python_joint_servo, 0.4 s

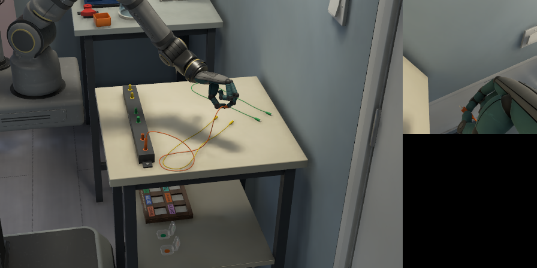R joints 25 33 12 113 53 -50 -53, 538 -246 115, 17 -58 -80, 71 -49 51, 0, tips 15 31 90, 16 44 92, 6 37 53. Torso joints 530. Base. Camera 140 -1699 965, 19 83 -52, 98 -21 3
arm.servo_j([0.439, 0.581, 0.205, 1.969, 0.923, -0.875, -0.928])
arm.gripper.move(0.000)
arm.move_thumb(0.015, 0.031, 0.090)
arm.move_index(0.016, 0.044, 0.092)
arm.move_middle(0.006, 0.037, 0.053)
torso.move(0.530)
base.move(0.000, 0.000, 0.000)

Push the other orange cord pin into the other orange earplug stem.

arm.servo_j([0.509, 0.395, 0.069, 2.346, 0.224, -1.093, -0.821])
arm.move_thumb(0.017, 0.045, 0.082)
arm.move_index(0.019, 0.032, 0.082)
arm.move_middle(0.005, 0.037, 0.053)
